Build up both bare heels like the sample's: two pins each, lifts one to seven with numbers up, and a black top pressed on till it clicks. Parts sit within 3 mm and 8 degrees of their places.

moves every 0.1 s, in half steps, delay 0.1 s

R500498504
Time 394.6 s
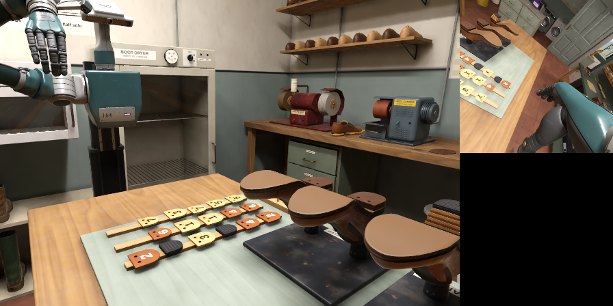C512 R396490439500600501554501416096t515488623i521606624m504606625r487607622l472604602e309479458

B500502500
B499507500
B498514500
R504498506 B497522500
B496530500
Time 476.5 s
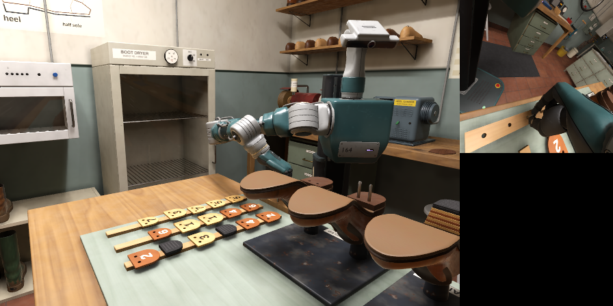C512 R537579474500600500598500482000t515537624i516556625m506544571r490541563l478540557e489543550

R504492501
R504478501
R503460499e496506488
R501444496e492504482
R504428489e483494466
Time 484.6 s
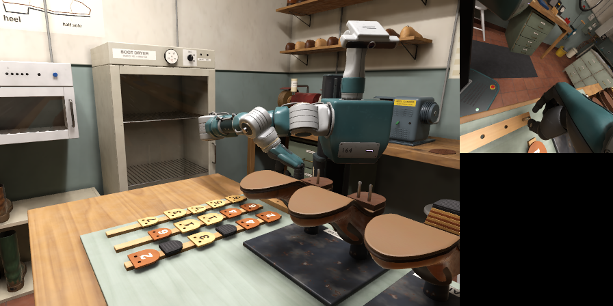C512 R543572465500600500598500482006t515532624i516561625m506544574r490541566l478539560e483537536

R503524499
R502532501
R502528501
R502516501
R502506501
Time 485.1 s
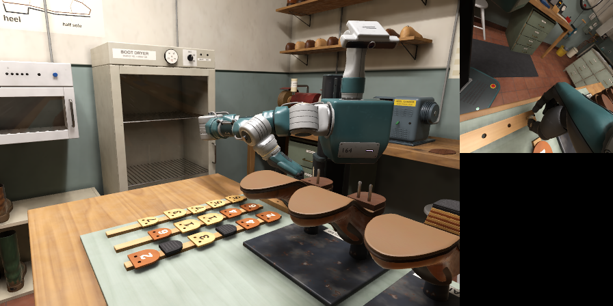C512 R543578465500600500598500482006t515532624i516561625m506544574r490541566l478539560e483536537

hold
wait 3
R503500499
hold
hold
hold
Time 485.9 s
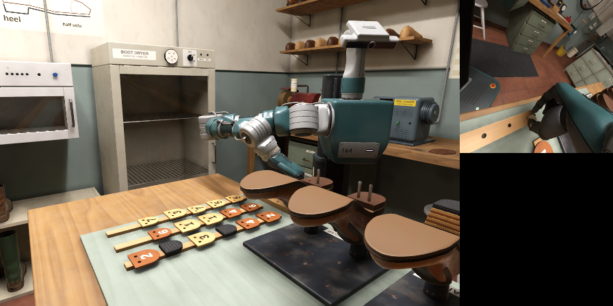C512 R543578465500600500598500482006t515532624i516561625m506544574r490541566l478539560e483536537

Rt500504500i500495500
hold
Rt500504500
Ri500497499
Rt500502499i500497499m500499498r500500498l501501498
Rt501500500i500499500m500499500r500499500l501500500
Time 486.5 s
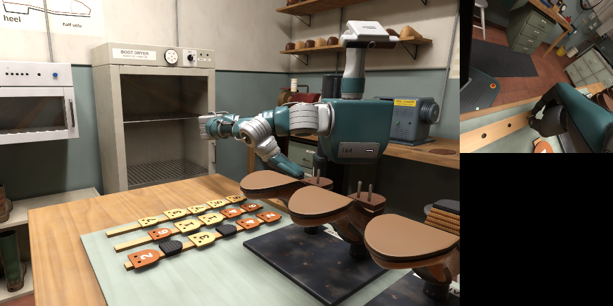C512 R543578465500600500598500482000t515536624i516556625m506544574r490541566l478539560e483536537

Rt500502500i500498500m500500499r500500499l500500499
Rt500502500m500500499r500500499l500500499
Ri500497499m500500498r500501498
Rt500503499m500500498l500501498
Rr500500498
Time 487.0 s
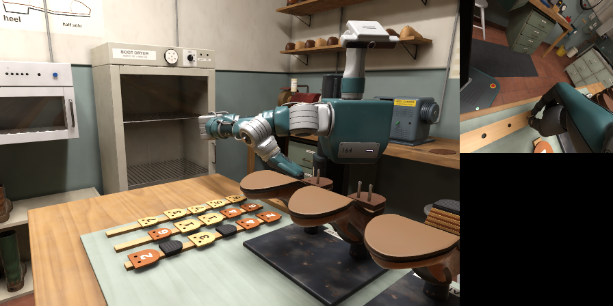C512 R543578465500600500598500482000t515537624i516555625m506543572r490541564l479539558e483536537

Rm500500499
hold
hold
R502484501
R502468501
R502448501
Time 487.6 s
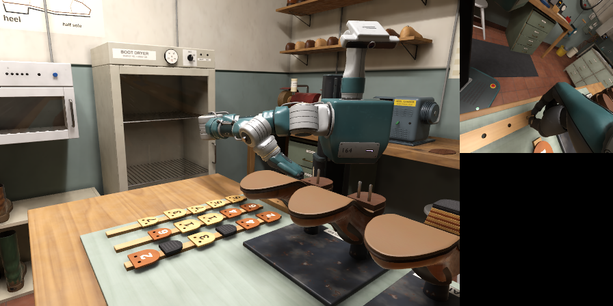C512 R543577465500600500598500482000t515537624i516555625m506544571r490540562l478540556e483536537

R501434498501500498500e497506484
R497418490500500496500
R494408481
R491402471500500496500
R491402460500500494500
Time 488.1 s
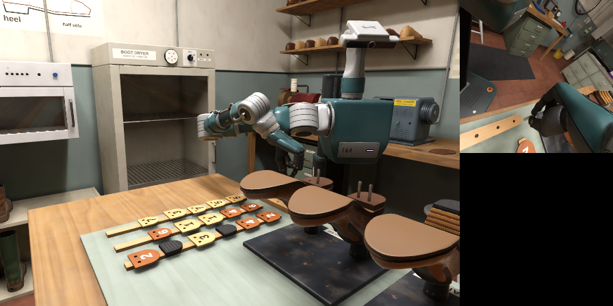C512 R542559463502600499598498482000t515537624i516555625m506544571r490540562l478540556e481535531

R498412442500498494500
R508428426498500495500
R519458413498500495500
R525484409500500496500
R527500416
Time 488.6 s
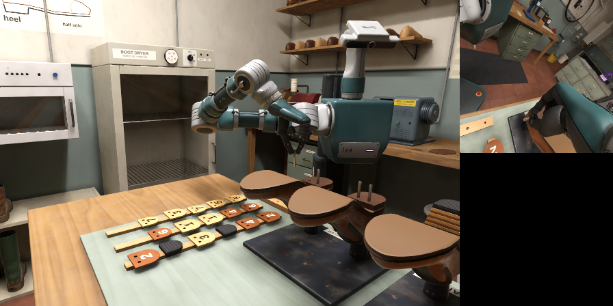C512 R543539446507600498598493482000t515537624i516555625m506544571r490540562l478540556e479524512

R525506432e509468446
R519510454
R512512473
R507510488
R503504497
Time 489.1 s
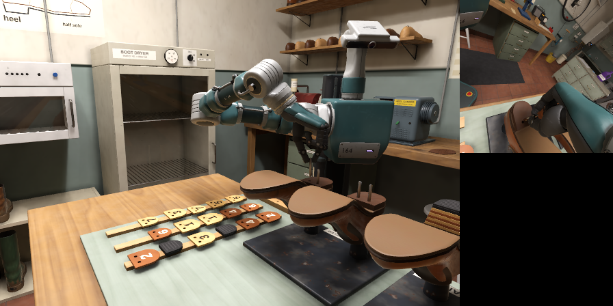C512 R548540429508600499598492482000t515537624i516555625m506544571r490540562l478540556e481516498

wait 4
R501498503
hold
hold
hold
R500502504
R498504506
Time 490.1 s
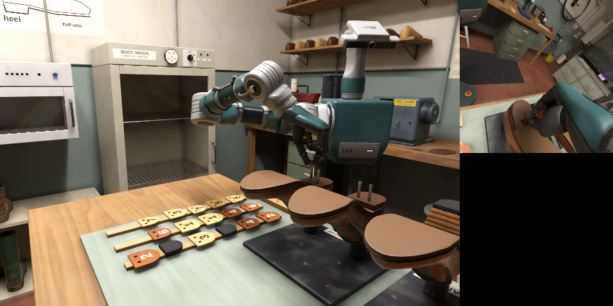C512 R548541429508600498598492482000t515537624i516555625m506544571r490540562l478540556e481516497

R498504506t501503499
R501504503
R504504501
R504504501
R501506503
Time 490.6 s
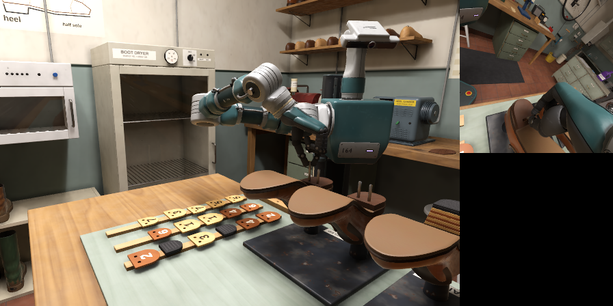C512 R547542429508600498598492482000t515537624i516555625m506544571r490540562l478540556e480517498

R501506503
R501504503
hold
hold
hold
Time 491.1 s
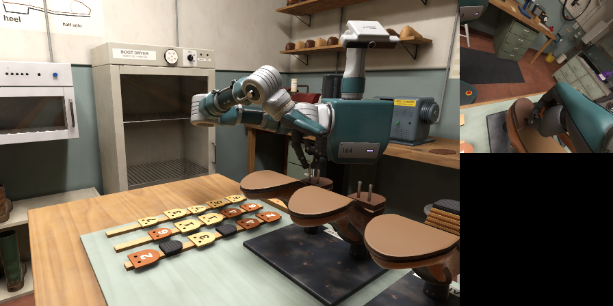C512 R547544429508600498598492482000t515537624i516555625m506544571r490540562l478540556e480518499

R506506502
R506512500
R506510502
hold
hold
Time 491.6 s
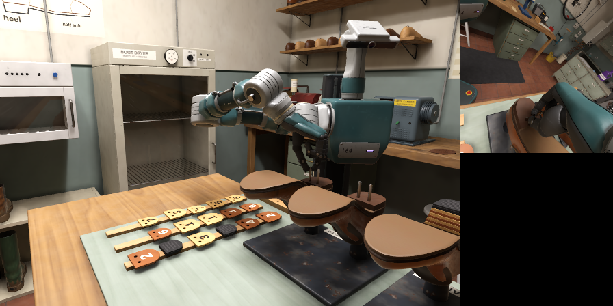C512 R548546429508600498598492482000t515537624i516555625m506544571r490540562l478540556e480518498

R502498501
Rt500502500
Rt500501500i500499500
Rt500499500i500501500
Ri500501500
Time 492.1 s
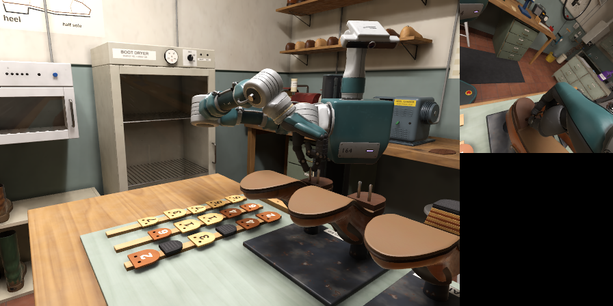C512 R548545429508600498598492482000t515537624i516556626m506544571r490540562l478540556e480518498

Rt500498500i500502500
Rt500497500i499503500
Rt500494500i499507500m500500501r500500501
Rt500489500i499512500m500500502r500500502l500500501
Rt500484500i499516500m500500502l500500502
Rt500482500i500518500m500500502r500500502
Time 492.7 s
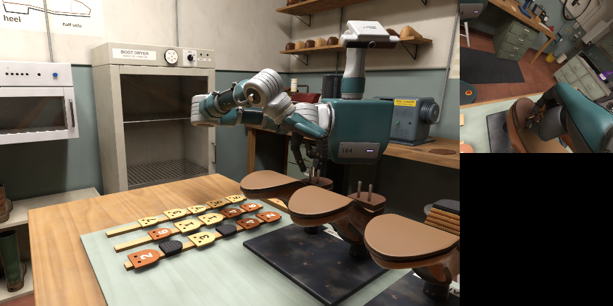C512 R548545429508600498598492482012t515528624i515565625m506544572r490540564l478540557e480518498

Rt500484500i500516500r500500502
Rt500490500m500500501
Rl501499501
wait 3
R501498503
R501488503
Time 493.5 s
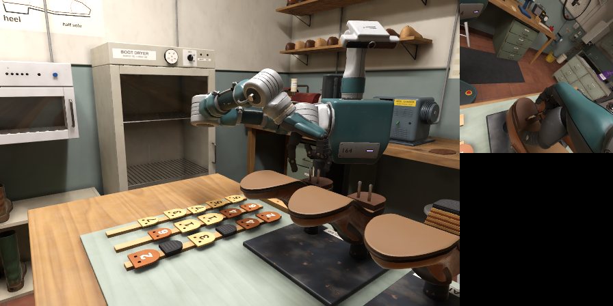C512 R548545429508600498598492482040t515509624i515584625m506544574r490540566l479539559e480518498

R503474503
R504464501
R504464501
R503476503
hold
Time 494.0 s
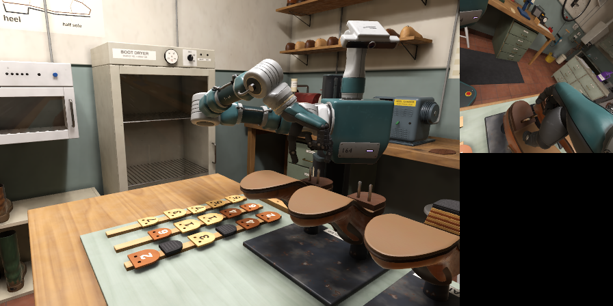C512 R548539429508600498598492482040t515509624i515584625m506544574r490540566l479539559e481516497

R501498503
hold
hold
Rt500498501i501504501m500500505
Rt500491501i503511501m499505523
Rt500484500i506517500m498522542
